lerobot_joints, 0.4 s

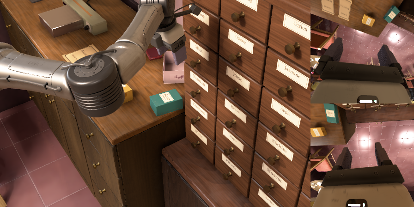R joints 112 75 -105 106 -90 84 -147, 491 -453 419, 21 -2 -98, -4 -100 1, 63. L joints 109 8 -96 59 108 -97 51, 621 24 517, 0 0 -100, 0 -100 0, 94. Torso joints 524. Base. Camera -182 -1203 1079, 48 60 -64, 75 -66 -6
{"right_j1.pos": 111.8, "right_j2.pos": 75.1, "right_j3.pos": -105.2, "right_j4.pos": 106.2, "right_j5.pos": -90.3, "right_j6.pos": 84.3, "right_j7.pos": -146.9, "right_grip.pos": 67, "left_j1.pos": 109.3, "left_j2.pos": 8.1, "left_j3.pos": -96.4, "left_j4.pos": 59.2, "left_j5.pos": 108.3, "left_j6.pos": -96.7, "left_j7.pos": 51.1, "left_grip.pos": 100, "t1.pos": 523.8, "forward.pos": 0.0, "left.pos": 0.0, "turn_left.pos": 0.0}

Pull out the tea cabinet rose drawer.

{"right_j1.pos": 103.0, "right_j2.pos": 81.6, "right_j3.pos": -107.3, "right_j4.pos": 104.4, "right_j5.pos": -105.5, "right_j6.pos": 60.9, "right_j7.pos": -146.3, "right_grip.pos": 53, "left_j1.pos": 109.3, "left_j2.pos": 8.1, "left_j3.pos": -96.4, "left_j4.pos": 59.2, "left_j5.pos": 108.3, "left_j6.pos": -96.7, "left_j7.pos": 51.1, "left_grip.pos": 100, "t1.pos": 523.9, "forward.pos": 0.0, "left.pos": -0.1, "turn_left.pos": 0.0}
